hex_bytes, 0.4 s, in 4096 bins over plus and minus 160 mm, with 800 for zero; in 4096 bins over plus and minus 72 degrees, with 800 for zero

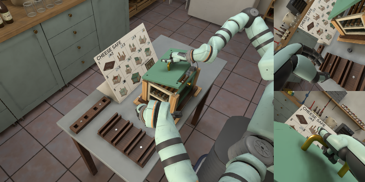R 163 685 757, -35 93 10, -74 -34 59, 0, tips 54 81 66, 20 38 47, 4 38 45. L 24 640 403, 0 100 0, 46 0 -89, 26, tips 13 -20 105, 20 -59 106, 5 -58 106. Base. Camera 917, 0 76 65, 100 0 0

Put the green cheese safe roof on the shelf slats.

81682E8317B0853804FFF800800800800800800800800800800800800800800800AEE800800800800800800800800800800800800
